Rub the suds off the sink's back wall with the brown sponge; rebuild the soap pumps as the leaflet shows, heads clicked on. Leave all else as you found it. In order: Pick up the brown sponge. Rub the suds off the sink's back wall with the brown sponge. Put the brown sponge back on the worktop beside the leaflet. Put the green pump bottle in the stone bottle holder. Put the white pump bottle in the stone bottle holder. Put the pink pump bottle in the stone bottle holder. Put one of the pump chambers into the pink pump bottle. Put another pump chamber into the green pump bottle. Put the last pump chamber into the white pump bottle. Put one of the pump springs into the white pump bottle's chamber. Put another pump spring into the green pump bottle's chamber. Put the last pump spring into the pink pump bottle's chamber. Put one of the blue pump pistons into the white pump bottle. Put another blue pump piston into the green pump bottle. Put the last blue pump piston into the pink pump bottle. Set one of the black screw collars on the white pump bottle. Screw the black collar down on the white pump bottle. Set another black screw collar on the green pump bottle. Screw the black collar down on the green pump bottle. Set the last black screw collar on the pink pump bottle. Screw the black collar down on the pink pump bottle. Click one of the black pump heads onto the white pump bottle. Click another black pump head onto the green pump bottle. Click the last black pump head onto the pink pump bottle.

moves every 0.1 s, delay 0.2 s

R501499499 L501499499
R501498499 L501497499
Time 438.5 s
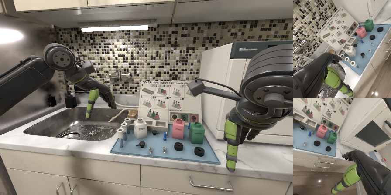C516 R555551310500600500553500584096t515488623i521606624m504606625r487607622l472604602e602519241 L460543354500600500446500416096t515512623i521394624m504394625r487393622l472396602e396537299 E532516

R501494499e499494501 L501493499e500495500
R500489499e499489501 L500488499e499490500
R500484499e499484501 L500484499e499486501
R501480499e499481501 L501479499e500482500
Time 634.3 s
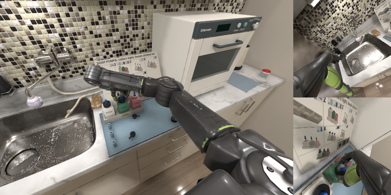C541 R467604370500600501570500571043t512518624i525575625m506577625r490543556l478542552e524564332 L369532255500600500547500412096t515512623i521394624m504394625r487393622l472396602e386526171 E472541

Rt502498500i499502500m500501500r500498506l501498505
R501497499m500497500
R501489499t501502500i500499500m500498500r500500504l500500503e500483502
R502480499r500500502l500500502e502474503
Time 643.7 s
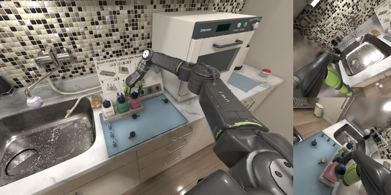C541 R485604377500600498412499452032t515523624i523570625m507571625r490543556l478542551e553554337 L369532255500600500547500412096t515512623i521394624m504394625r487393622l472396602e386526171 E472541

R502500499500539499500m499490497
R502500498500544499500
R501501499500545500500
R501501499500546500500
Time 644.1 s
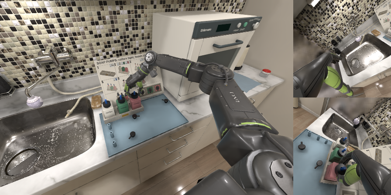C541 R485604377501600498400501498032t514524624i524570625m507572625r490543556l478542551e568552335 L369532255500600500547500412096t515512623i521394624m504394625r487393622l472396602e385527171 E472541

R501501499500545499500
R501501499500545499500t504518495
R501501499500546499500
R501501499500546499500
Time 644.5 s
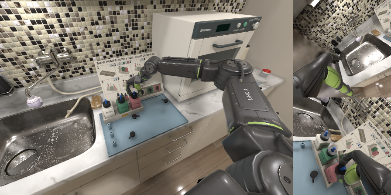C541 R485604377500600498427502569032t514524624i523570625m506572625r490543556l478542551e574545333 L369532255500600500547500412096t515512623i521394624m504394625r487393622l472396602e386526171 E472541

R501501500500546498500
R501501500500546498500
R501501500500546498500
R501500500499546498500
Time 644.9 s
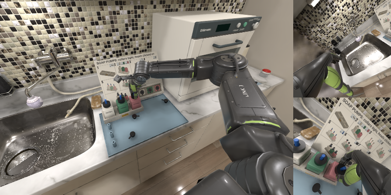C541 R484604378499600498480502598032t515524624i523570625m506572625r490543556l478542551e565542335 L369532255500600500547500412096t515512623i521394624m504394625r487393622l472396602e386526171 E472541

R501501500499545498500t502516496i499492498m500492498
R501501499500529498500t500507499i499497499m500496499
R502500499500508498500t500499500i500501500m500501500
R502500499499484499500t500497500i500503500m500503500
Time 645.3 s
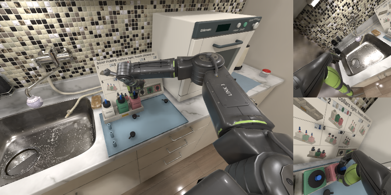C541 R484604378499600499538502592033t515523624i523571625m507572625r490543556l478542551e551543337 L369532255500600500547500412096t515512623i521394624m504394625r487393622l472396602e386526171 E472541

R502500499499465500500t500496500i500504500m500505500
R503500499500457501500t500494500i500505500m500505500r500498503l500499503
R503499498500455502500t500496500m500503500r500497504
R502497499500454502500m500501500r500498506l501498506
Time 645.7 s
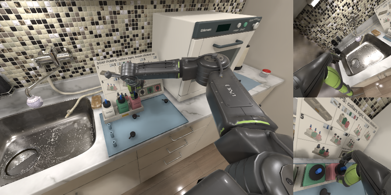C541 R485604377500600497487503599044t515518624i523576625m506577625r490542558l478541552e561544336 L369532255500600500547500412096t515512623i521394624m504394625r487393622l472396602e386526171 E472541

R501496500500454501500m500499500l500499503
R502498500500455501500l500500503
R502498500500455502500r500500502l500500502
R502498501500455502500r500500502
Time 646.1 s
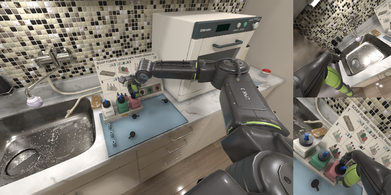C541 R485604377501600497433503574045t515517624i523577625m506577625r490540562l478540556e573547333 L369532255500600500547500412096t515512623i521394624m504394625r487393622l472396602e385526171 E472541

R502498501500455502500r500500502
R502499501500455502500r500500502l501500501
R502499501501454502500t500503500i500497500m500496500r500500502l501499502
R501499500501454502500t500505500i500490500m500495500
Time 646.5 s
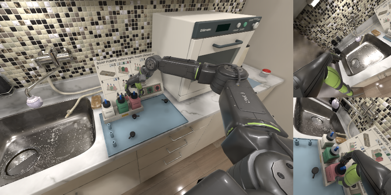C541 R485604378501600497400501506045t515517624i523577625m506577625r490540565l478540559e571553334 L369532255500600500547500412096t515512623i521394624m504394625r487393622l472396602e385526171 E472541

R501499499500454501500i500495500m500495500
R501499499500464501500t499504500i500495500m500495500
Rt499502500i500498500m500499500
R502500499501507499500t500509498i500494499m500496498r500500498l500501498
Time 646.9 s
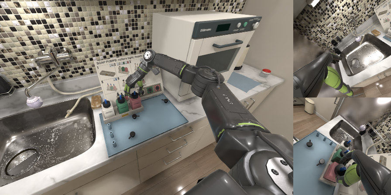C541 R485603377499600497412498452036t516520624i524571625m506572626r490540566l479539560e554557336 L369532255500600500547500412096t515512623i521394624m504394625r487393622l472396602e386526171 E472541

R502501499501528498500t501517496i499492498m500493497r500500497l501500497
R503501499500541499500t502520495i499490497m500491496l501500497
R502500499500545499500t503519495i498489497m499489497r500500497l501500497
R501500499500546499500r500500497
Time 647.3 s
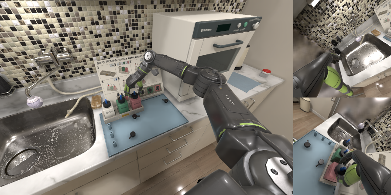C541 R485604377501600498401500484032t514523624i524569625m507571625r490540564l479539557e564557335 L369532255500600500547500412096t515512623i521394624m504394625r487393622l472396602e386527171 E472541

R500501499500546500500l500500498
R500501499500545500500r500500497l500500498
R501500499500545499500
R501500499500546499500r500501497l500501498
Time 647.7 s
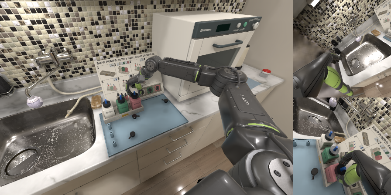C541 R485604377500600497418502558032t515523624i523569625m505570625r490540560l479539554e574553333 L369532255500600500547500412096t515512623i521394624m504394625r487393622l472396602e386526171 E472541

R500501499500546498500
R500501499500546498500
R500501500500546498500r500501498l500501498
R501501500500546498500
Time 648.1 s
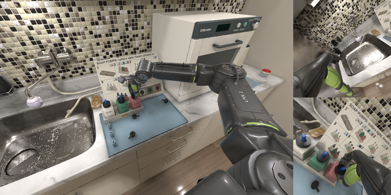C541 R485604378500600497474503597032t515523624i523569625m505570625r490541558l479540552e568551335 L369532255500600500547500412096t515512623i521394624m504394625r487393622l472396602e385526171 E472541

R501500499500546498500
R501500499500543498500t501515497i499492498m500493498r500501500
R500500499500525499500t500505499i500497499m500498499r500500501
R501500499500503500500t500499500i500501500m500501500l500500501
